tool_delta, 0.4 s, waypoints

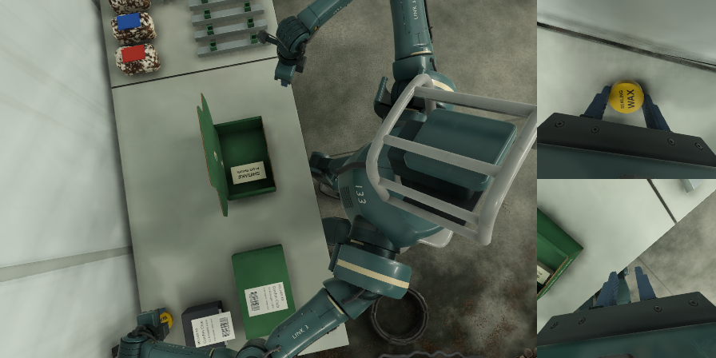R 56 859 435, 0 100 0, 32 0 95, 30. L -324 985 -301, 0 100 0, -20 0 98, 55. Base. Camera 1822, 0 99 14, 100 0 0

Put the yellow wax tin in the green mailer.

R500500500 L487509417500500500497 B500500500
